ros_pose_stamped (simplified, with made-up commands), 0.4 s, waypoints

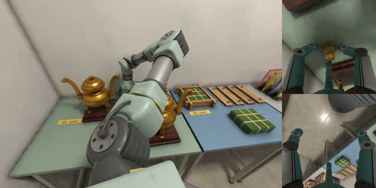R 452 -32 287, 0 0 -100, 0 100 0, 142, tips 0 -82 147, 71 41 147, -71 41 147. L 133 669 37, -6 -4 -100, 3 -100 4, 50, tips 0 33 147, 28 -16 147, -28 -16 147. Base. Head 74 37. Camera 50 86 518, 22 77 -60, 96 -28 0
right_pose: {position: {x: 0.4515, y: -0.0323, z: 0.2875}, orientation: {x: -0.001, y: -1.000, z: 0.000, w: 0.001}}
right_gripper: {position: 0.1421}
right_thumb: {thumb_x: 0.0000, thumb_y: -0.0818, thumb_z: 0.1467}
right_index: {index_x: 0.0707, index_y: 0.0408, index_z: 0.1467}
right_middle: {middle_x: -0.0707, middle_y: 0.0408, middle_z: 0.1467}
left_pose: {position: {x: 0.1327, y: 0.6685, z: 0.0365}, orientation: {x: 0.999, y: 0.014, z: -0.028, w: 0.022}}
left_gripper: {position: 0.0495}
left_thumb: {thumb_x: 0.0000, thumb_y: 0.0330, thumb_z: 0.1466}
left_index: {index_x: 0.0283, index_y: -0.0162, index_z: 0.1467}
left_middle: {middle_x: -0.0282, middle_y: -0.0163, middle_z: 0.1467}
base: {forward: 0.0000, left: 0.0000, turn_left: 0.000}
head: {pan: 1.284, tilt: 0.642}

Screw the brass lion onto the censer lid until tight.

right_pose: {position: {x: 0.4514, y: -0.0326, z: 0.2875}, orientation: {x: -0.001, y: -1.000, z: 0.000, w: 0.002}}
left_pose: {position: {x: 0.1324, y: 0.6675, z: 0.0193}, orientation: {x: 0.999, y: 0.014, z: -0.028, w: 0.022}}
left_gripper: {position: 0.0493}
left_thumb: {thumb_x: 0.0000, thumb_y: 0.0334, thumb_z: 0.1466}
left_index: {index_x: 0.0285, index_y: -0.0162, index_z: 0.1466}
left_middle: {middle_x: -0.0280, middle_y: -0.0161, middle_z: 0.1466}
base: {forward: 0.0002, left: -0.0001, turn_left: 0.000}
